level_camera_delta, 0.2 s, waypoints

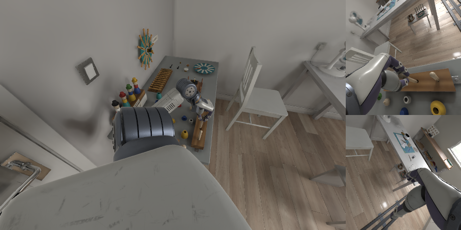R 517 194 174, 0 100 0, 94 0 33, 96, tips 15 -12 123, 21 106 124, 4 106 125, -13 107 122, -28 104 102. L 161 529 446, 0 100 0, -99 0 -12, 3, tips 14 -36 124, 23 -53 125, 6 -56 125, -10 -43 55, -22 -42 50. Base. Head 71 48. Camera 1435, 0 75 67, 100 0 0

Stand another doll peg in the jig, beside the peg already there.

L501504499500500500497t501488496i498506497m500506497r500500500l500500500 B500500500
